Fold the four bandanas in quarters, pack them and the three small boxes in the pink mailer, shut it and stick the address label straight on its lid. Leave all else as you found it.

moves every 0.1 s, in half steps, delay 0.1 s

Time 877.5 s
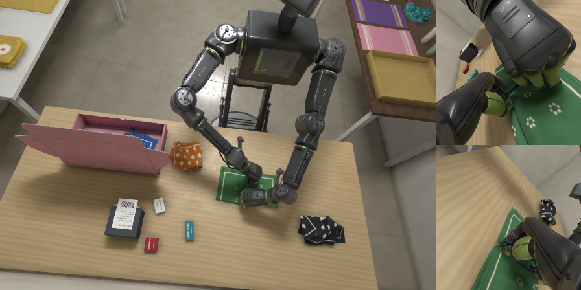C564 R568769339501600494599499486000t514536626i521551626m503551626r487547622l472549609e488691384 L563770310498600495599501486000t518457622i521439624m504449625r487447622l472445609e613701372

R500496504501500502500 L506492506499498498500
R500492504502500503500 L506490506
R502490503 L504488507499500498500i500505499
R502492503
hold
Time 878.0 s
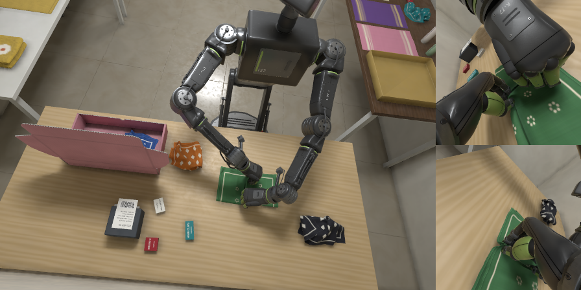C564 R567768340499600495599500486000t514536626i521551626m503551626r487547622l472549609e488690384 L564768310500600495599500486000t518456622i521439624m504448625r487447622l472445609e621702370

Lm501507497r500501500l500501500
hold
hold
hold
R504498503 L504496507t499487495
hold
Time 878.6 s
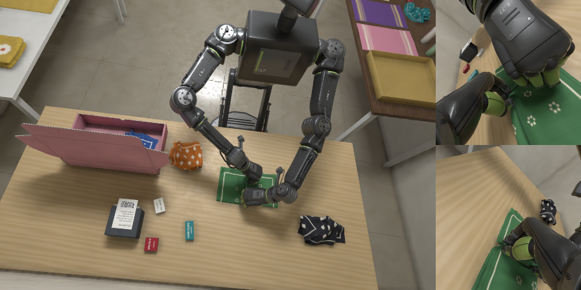C564 R567768340499600495599500486000t514536626i521551626m503551626r487547622l472549609e488690384 L564768310499600495599500486000t519456622i521439624m505449626r487448622l472446609e621702370

hold
Li499506498
L503496505
Li500507498
L503498505
R502490503 L503490505
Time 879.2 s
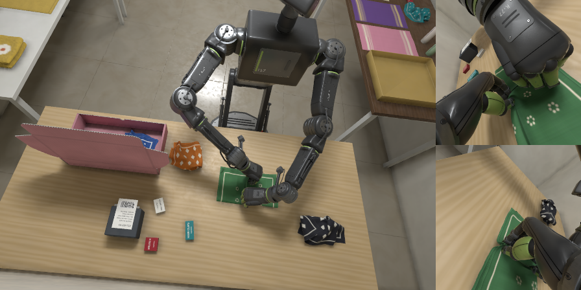C564 R568768340499600495599500486000t514536626i521551626m503551626r487547622l472549609e488690384 L564768311500600495599500486000t519455622i521439624m505448626r487448622l472446609e622702370

R502478503 L503478505
R502462503 L503464505
R502450503 L501450506
R502444503 L501442506
R503444505e494470501 L503442505
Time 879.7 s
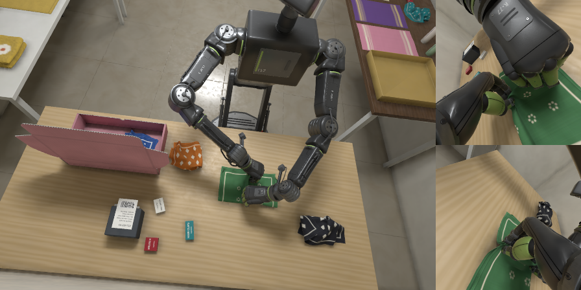C564 R568760340499600495599500486000t514536626i521551626m503551626r487547622l472549609e486686384 L564761311500600495599500486000t519455622i521439624m505448626r487448622l472446609e627700369

R502444503e494468501 L504444507
R502442503e496468500 L502442508500498500500
R504444507500500500500e496470500 L502446508500498500500
R504440507 L502440508498500501500
R502442508498498501500 L503442510498500501500
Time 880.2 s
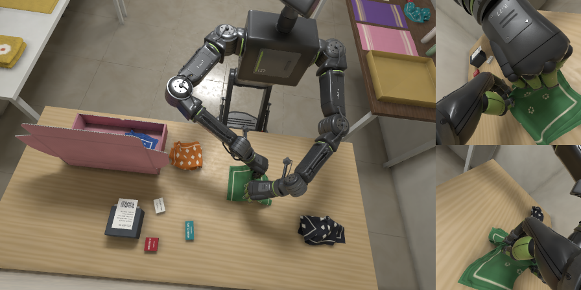C564 R568744341499600495599500486000t514537626i521551626m503551626r487547622l472549609e483675385 L564745312500600494599500487000t519455622i521439624m505448626r487448622l472446609e635692366

R502444508 L503444510e513470495
R502444508 L503444510498498501500
R501444511497498499500 L504444511
R503444514 L504446516497498499500
R503444519498498501500e495468507 L505446518497496499500
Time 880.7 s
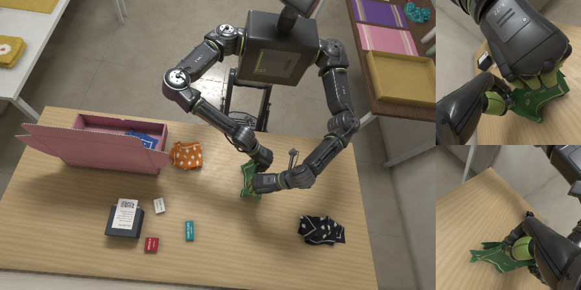C564 R568729343499600492599500488000t514537626i521551626m503551626r487547622l472549609e481669387 L565729314499600492599500488000t519455622i521439624m505448626r487448622l472446609e641685365

R504448520497496502500e497470506 L506448519498496501500
R504448523496496500500e492470511 L505448522497496502500
R503448526497496499500 L507450526
R503448526 L507448528497498499500
R505454525498498501500 L507454526497498499500
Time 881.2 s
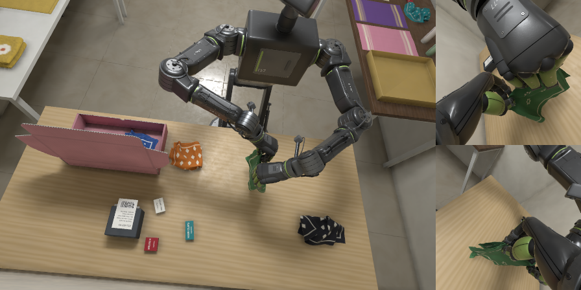C564 R568715349499599490600500491000t514537626i521551626m503551626r487547622l472549609e479660390 L566715320499599489600500491000t519455622i521439624m505448626r487448622l472446609e648679366

R504466520498498501500 L504466520498498501500
R502478512 L505480513
hold
hold
L499498503
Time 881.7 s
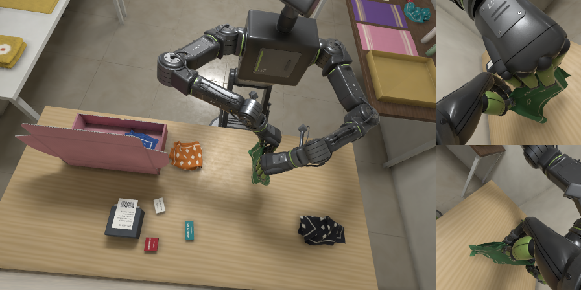C564 R569708352499599489600501492000t514537626i521551626m503551626r487547622l472549609e479658392 L567709323499599488600500493000t519455622i521439624m505448626r487448622l472446609e650677366

hold
hold
hold
hold
hold
